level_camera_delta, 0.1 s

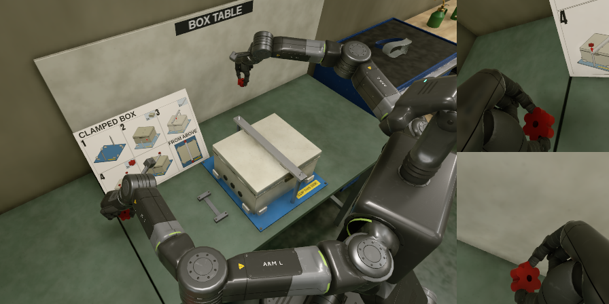R 62 701 1016, 1 100 -1, -45 1 89, 20, tips 15 21 124, 16 67 125, 6 45 62, -10 43 56, -22 42 51. L -321 823 472, 0 100 -1, 97 -1 -23, 20, tips 15 -22 124, 15 -68 125, 6 -45 63, -10 -42 56, -22 -42 51. Base. Camera 943, 1 75 66, 100 -1 0

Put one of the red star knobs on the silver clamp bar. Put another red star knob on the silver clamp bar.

R504493492501500500485t502518496i502482495m500500500r500499500l500500500 L503496492501500501485t501484496i502517495m500500500r500500501l501500500 B459513551
